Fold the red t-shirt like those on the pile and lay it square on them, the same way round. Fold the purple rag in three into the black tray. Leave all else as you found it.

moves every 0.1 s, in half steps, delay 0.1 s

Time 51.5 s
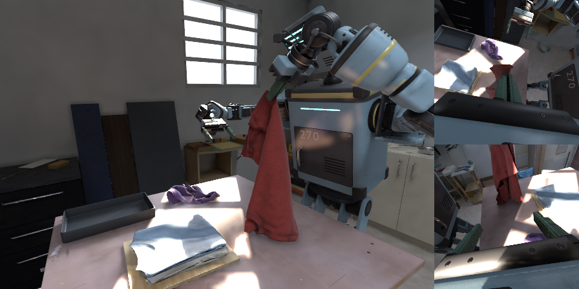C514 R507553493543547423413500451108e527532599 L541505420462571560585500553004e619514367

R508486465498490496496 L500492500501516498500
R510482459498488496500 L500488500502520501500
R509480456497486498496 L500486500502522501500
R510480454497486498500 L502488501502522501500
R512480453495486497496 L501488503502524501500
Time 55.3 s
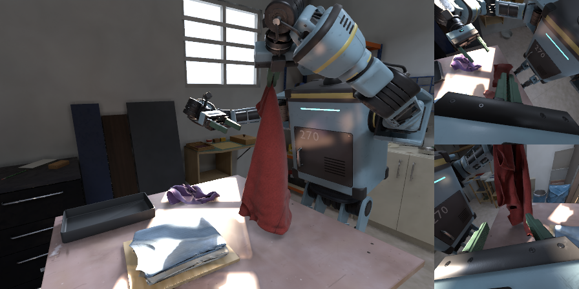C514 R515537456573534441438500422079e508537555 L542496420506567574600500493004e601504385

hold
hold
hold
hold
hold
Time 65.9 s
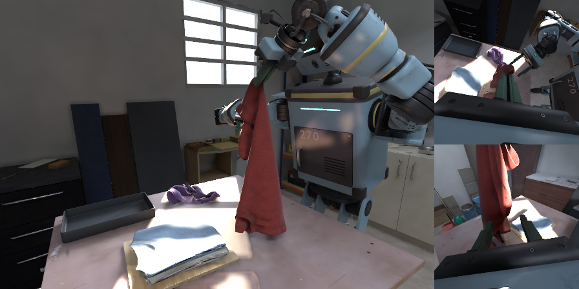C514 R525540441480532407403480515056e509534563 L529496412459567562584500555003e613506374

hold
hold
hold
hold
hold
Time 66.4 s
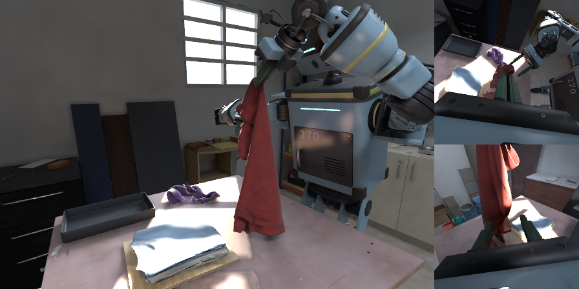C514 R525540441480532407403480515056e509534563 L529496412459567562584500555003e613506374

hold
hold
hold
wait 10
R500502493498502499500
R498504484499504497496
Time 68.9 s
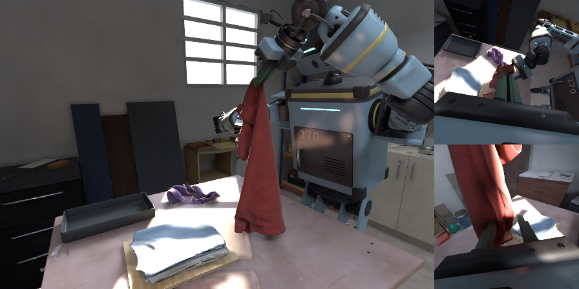C514 R521546424471532410404486526046e508541543 L529496412459567562584500555003e613506374

R498502492
R499500497
hold
R500500500500500500488
hold
hold
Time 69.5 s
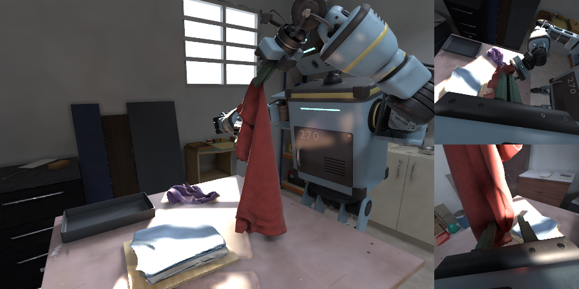C514 R521546422471532410404486526037e508542542 L529496413459567562584500555003e613506374

hold
R500500500500500500490
hold
R500500500500500500497
hold
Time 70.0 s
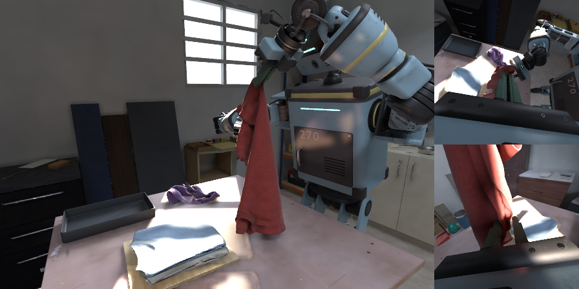C514 R521546422471532410404486526021e508542542 L529496412459567562584500555003e613506374

R500500500500500500490
hold
hold
hold
R500500500500500500494
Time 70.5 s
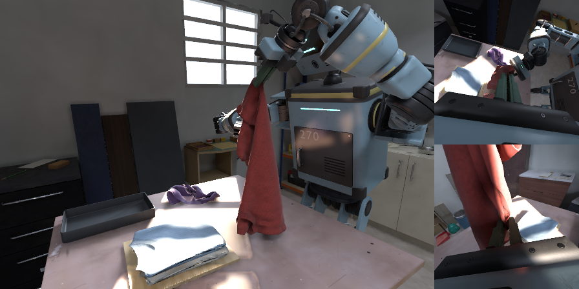C514 R521546422471532410404486526011e508542542 L529496412459567562584500555003e613506374

R500500500500500500494
hold
hold
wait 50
R497494508503496499500 L501500498
R491486518507492500500 L505498496
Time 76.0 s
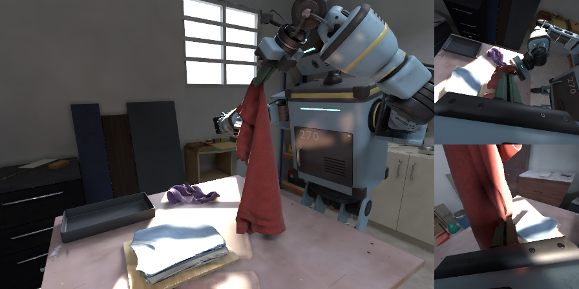C514 R521546422472533410404486525003e508541543 L529496412459567562584500555003e613506373

R487478527512486500500 L506498494
R485476531516482501500 L509498494
R482472536517480499500 L510498492
R481466540520478499500 L511498490
R483460537520478499500 L511498490
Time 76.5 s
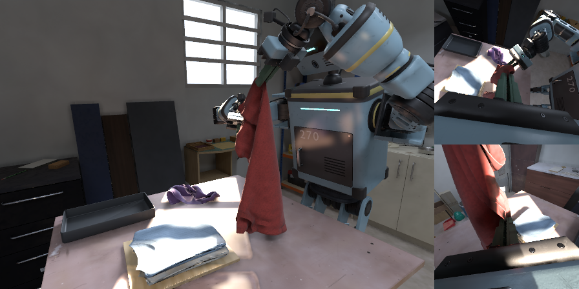C514 R516540431485544412402484509003e507526554 L532495411459567562584500555003e614507372

R487454532520478499500 L511498490
R488452530520478499500 L510498488
R489450528520478499500 L510496488
R491450525519478500500 L511496490
R496448521517478499500 L510498492
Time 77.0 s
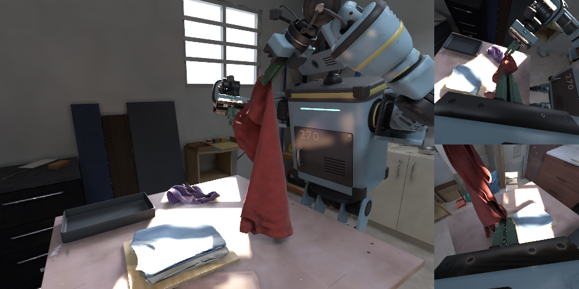C514 R513528439501558419402486488003e508516557 L534495408459567562584500555003e616507371

R498446518518478498500 L511498490
R497444515520478499500e503460469 L511498490
R499442513519478500500 L511498490
R500442512517480499500 L511498490
R503442507517480499500 L511496490
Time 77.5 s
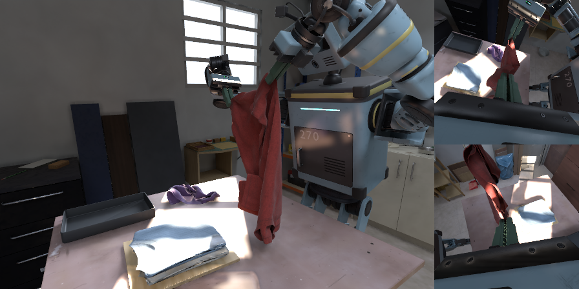C514 R512512444518571432407491465003e509507550 L537494406459567562584500555003e618507369

R506442502517480499500 L511496490
R506446499516484501500 L509498489
R504454498513486501500 L509498489
R503462499512488500500 L507498493
R503472502508490498500 L505498496
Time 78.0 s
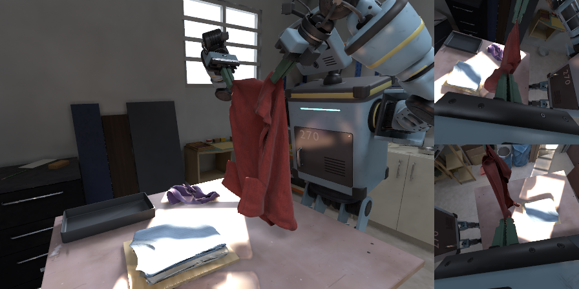C514 R513496444530581449415498448003e513494533 L540494403459566562584500555003e621508368

R502484501
hold
hold
hold
hold
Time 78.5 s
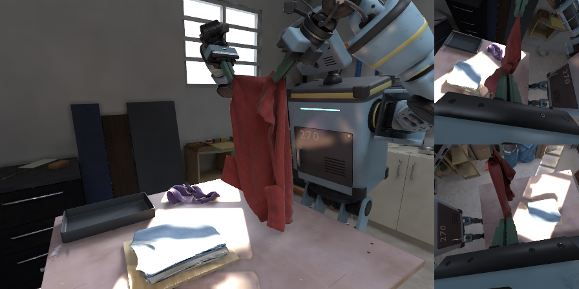C514 R513493445532582452416500445003e514493531 L541493402459567562584500555003e621508368

hold
hold
hold
hold
hold
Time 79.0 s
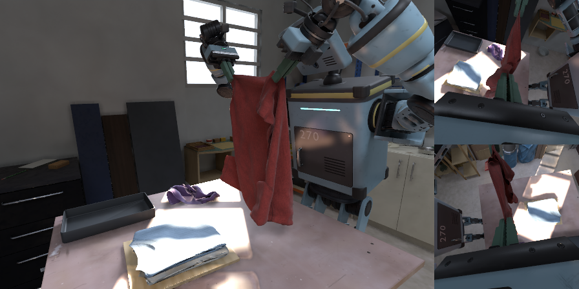C514 R513493444532582452416500445003e514493531 L541493402459567562584500555003e621508368

hold
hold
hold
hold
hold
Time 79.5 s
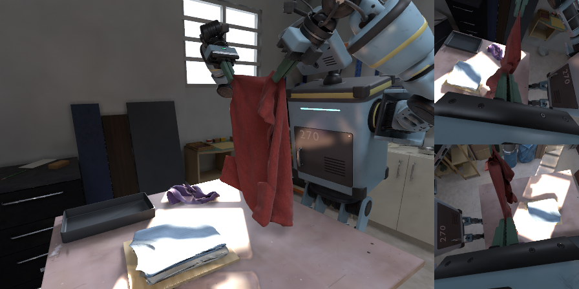C514 R513494444532582452416500445003e514493531 L541493402459567562584500555003e621508368

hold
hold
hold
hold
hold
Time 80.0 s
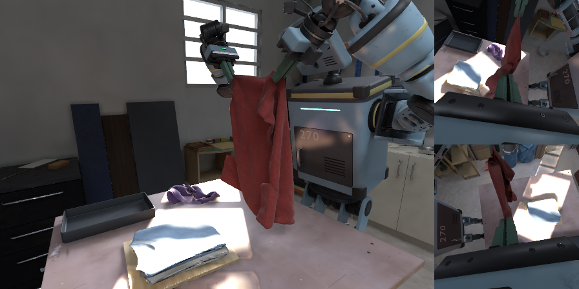C514 R513494444532582452416500445003e514493531 L541493402459567562584500555003e621508368

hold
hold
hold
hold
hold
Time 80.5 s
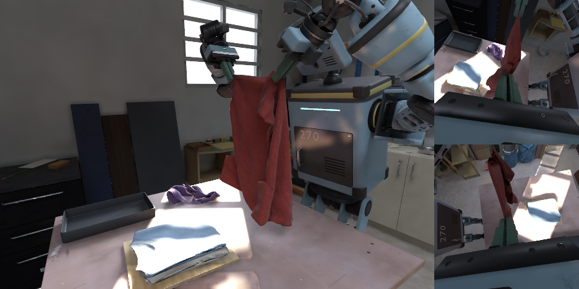C514 R513493444532582452416500445003e514493531 L541493402459567562584500555003e621508368

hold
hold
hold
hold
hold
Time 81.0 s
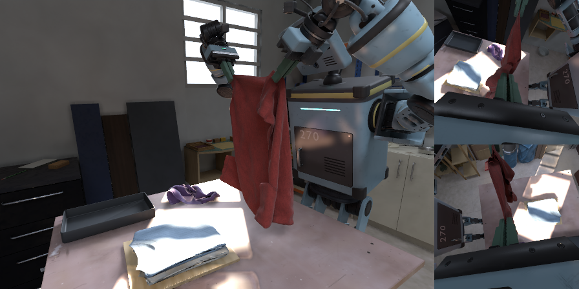C514 R513493444532582452416500445003e514493531 L541493402459567562584500555003e621508368

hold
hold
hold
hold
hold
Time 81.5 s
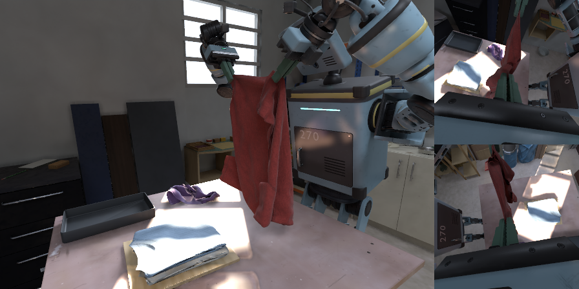C514 R513493444532582452416500445003e514493531 L541493402459567562584500555003e621508368

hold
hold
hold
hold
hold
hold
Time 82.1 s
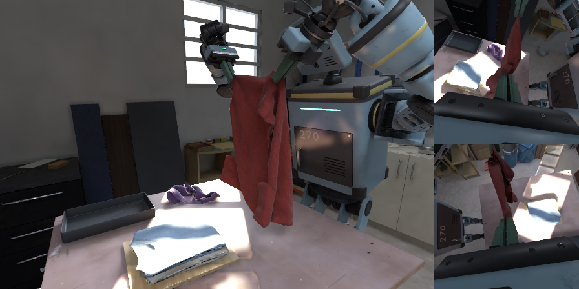C514 R513493444532582452416500445003e514493531 L541493402459567562584500555003e621508368

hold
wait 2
R503496492499506502500e504492505 L502512497502498501500e512504493
R507494485496512500500e503488507 L502524494503498502500
R510490478494518498500e502494508 L502536489505498503500
R510490470492524497500 L501546487507498504500
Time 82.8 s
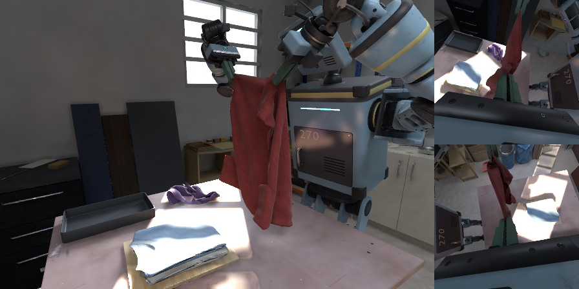C514 R514493442529581448413499450003e515491532 L541497402458565563583500556003e624511366

R513484465489528498500 L501552487508498505500
R514482464489530498500 L500554488509498508500
R515484462489530498500 L497560493509498508500
R515482462488530497500 L494560498510496507500e526548489
R515482462488532497500 L489560502512496508500e524546492
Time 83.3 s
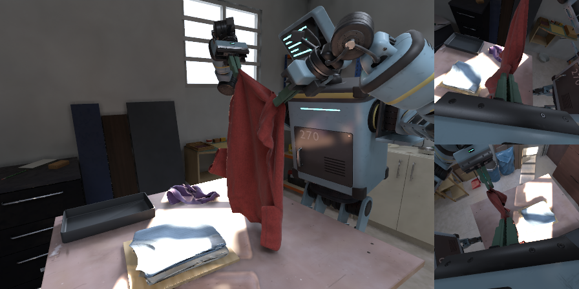C514 R518489432514575435403498476003e516489532 L540512399452557567582501558003e631525361

R515484462489532498500 L484556506512496508500e518546495
R515484462489530498500 L480556513512496508500e510548499
R514484464489530498500 L477552521513496509500e505546503
R513480468488528500500 L473538528512496510500
R511484472489526498500 L470530531510496507500
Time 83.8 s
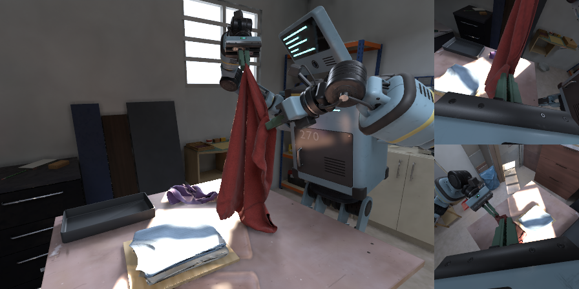C514 R522485422495568427400498505003e520483529 L535526402445544571579500561004e633538362

R508488477492522497500 L473522528508498505500
R505488482494516498500 L480516520507498504522
R503490492496508500500 L491512511
L497504505
L499498502
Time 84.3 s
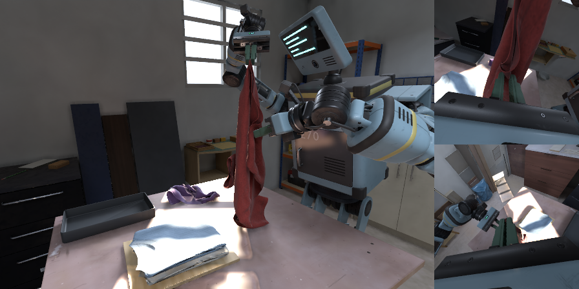C514 R523482417485564425402500520003e522480527 L530531408442537573578500562025e631542363

R500500500 L500500500500500500525
L500500500
hold
hold
hold
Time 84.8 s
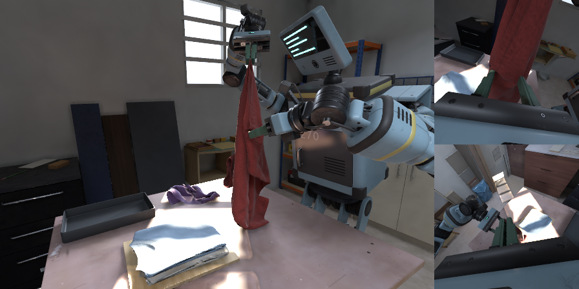C514 R523482417485564425402500520003e522480527 L530531408442537573578500562051e631542363

hold
hold
hold
hold
hold
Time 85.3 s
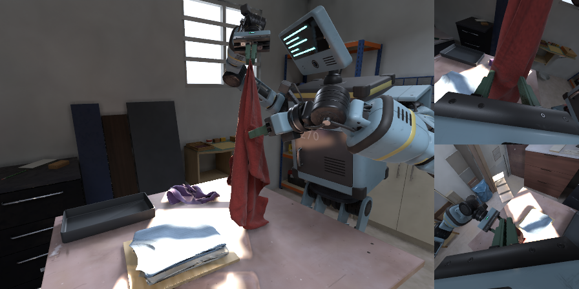C514 R523482417485564425402500520003e522480527 L530531408442537573578500562051e631542363

hold
hold
R500500500
hold
hold
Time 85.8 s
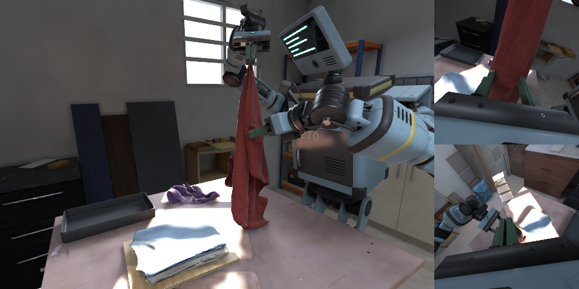C514 R523482417485564425402500520003e522480527 L530531408442537573578500562051e631542363

hold
hold
hold
hold
hold
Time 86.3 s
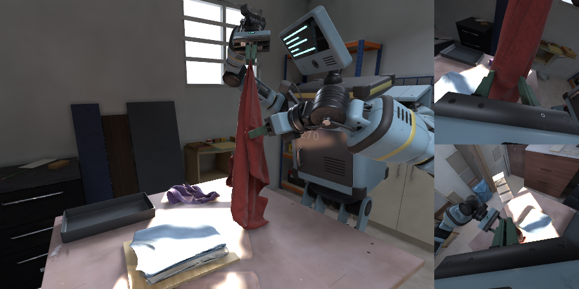C514 R523482417485564425402500520003e522480527 L530531408442537573578500562051e631542363

hold
hold
hold
hold
hold
hold
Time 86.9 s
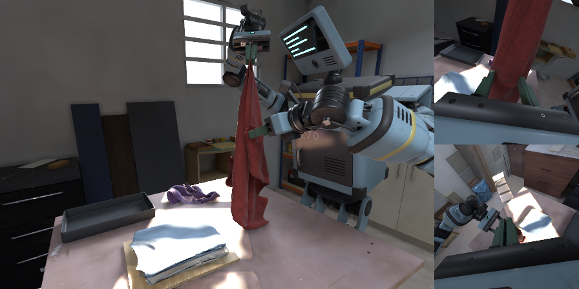C514 R523482417485564425402500520003e522480527 L530531408442537573578500562051e631542363

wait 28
L501500498
L507504490
L514508483498498499503
L522512474498496499500
L528516468498494499504
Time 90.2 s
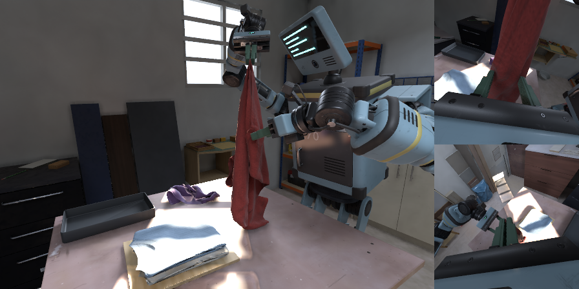C514 R523482417485564425402500520003e522480527 L532532404441538572577500563054e635543362

L532518461498494499500
L536518459498494499500e549500487
L535520461498494499500
L530518465498496499504
L523514472498496499500
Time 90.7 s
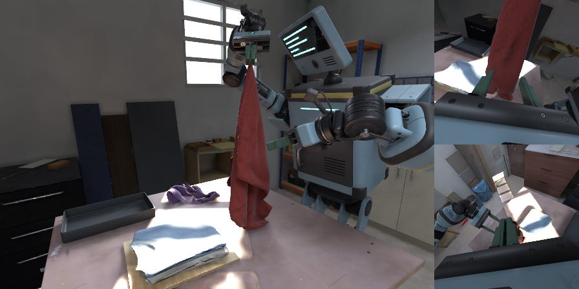C514 R523482417485564425402500520003e522480527 L542537394438540567574500568060e647544359

L516510479
L509506489
hold
hold
hold
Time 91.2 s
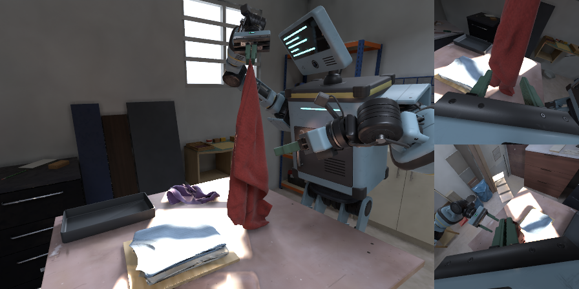C514 R523482417485564425402500520003e522480527 L544539391437540567573500569060e650544359

hold
hold
hold
hold
hold
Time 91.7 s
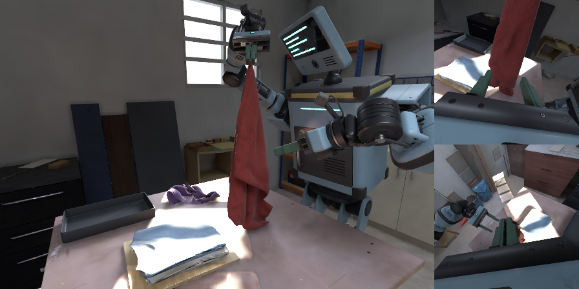C514 R523482417485564425402500520003e522480527 L544539391437540567573500569060e650544359

hold
hold
hold
hold
hold
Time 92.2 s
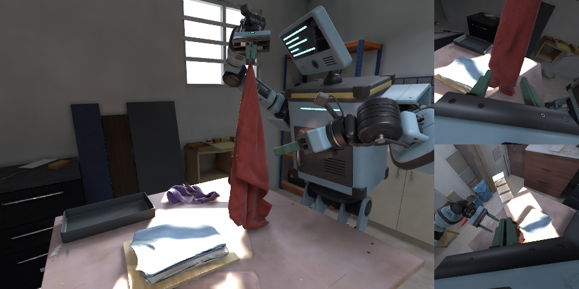C514 R523482417485564425402500520003e522480527 L544539391437540567573500569060e650544359

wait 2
R500500500501496506500
R500500500503490509500e502498501
R502500501503484514500
R501498503504480517500
R499500502507478519500
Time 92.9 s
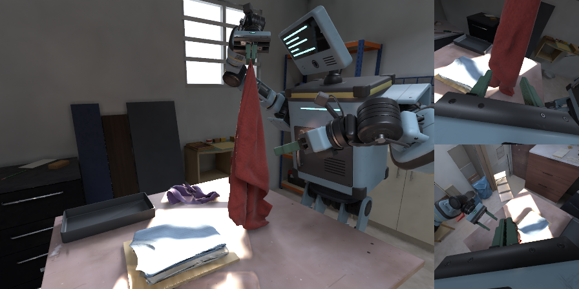C514 R524482417487565425401490509003e522480527 L544539391437540567573500569060e650544359

R499500502508476522500
R502502501506476523500
R501500503506476523500
R501498503506474523500
R501498503508474522500
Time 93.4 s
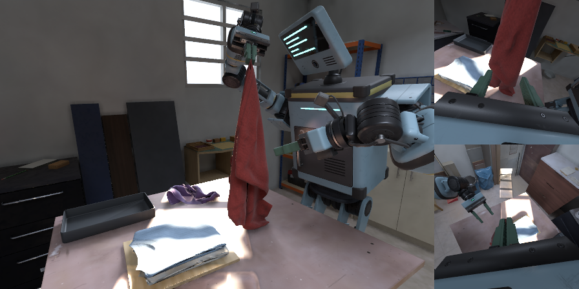C514 R524482418491567427406470484003e522481525 L544539391437540567573500569060e650544359

R501500503508474522500e502498497
R502500501506476523500
R501500503506476523500
R503498502506474523500
R501500503508474522500
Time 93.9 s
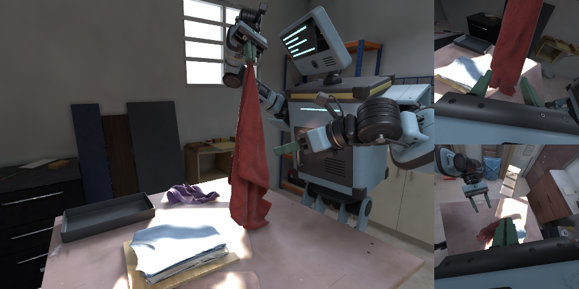C514 R524482418493570429419454463003e522481524 L544538391437540567573501569060e650545359

R499500502506476520500
R499500502505474522500
R499500502503474521500
R501500503503474521500
R501500503502474523500e500500500
